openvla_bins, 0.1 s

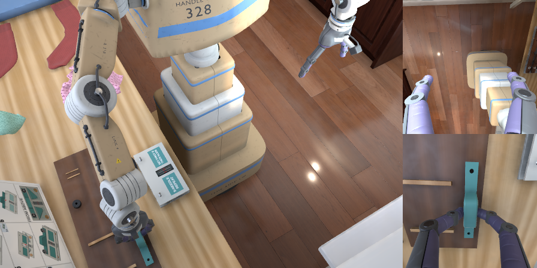R -177 280 1014, 1 50 86, 89 -40 22, 16, tips 0 -16 145, 0 17 146. L 349 -204 1048, 1 50 87, -87 44 -24, 126, tips 0 75 146, 0 -74 147. Base. Camera 1778, -1 -50 -86

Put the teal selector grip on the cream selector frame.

128 123 121 128 128 128 2 128 128 128 128 128 128 128 128 128 128 128 128 255 128 128 128 128 128 128 128 128 128
